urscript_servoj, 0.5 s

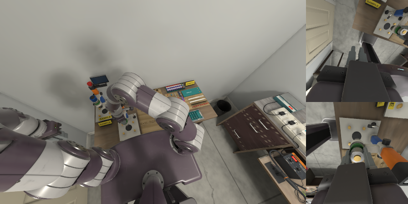R joints -49 37 24 91 -1 27 -55, 332 119 214, 1 0 -100, 97 25 1, 39. L joints 47 0 -1 136 0 45 -39, 231 372 416, 0 0 -100, 14 -99 0, 13. Torso joints 915. Base. Camera 7 -16 925, 50 -14 -86, -27 -96 0
servoj([-0.8507, 0.6428, 0.4214, 1.5958, -0.0152, 0.4694, -0.9631]) # right
rq_move(149) # right
servoj([0.8223, 0.0006, -0.0194, 2.3704, 0.0063, 0.7863, -0.6859]) # left
rq_move(220) # left
set_torso([0.915])
set_base([0.000, 0.000, 0.0000])

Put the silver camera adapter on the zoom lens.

servoj([-0.8485, 0.6531, 0.4238, 1.5891, -0.0157, 0.4634, -0.9650]) # right
rq_move(177) # right
set_base([0.000, 0.000, 0.0002])
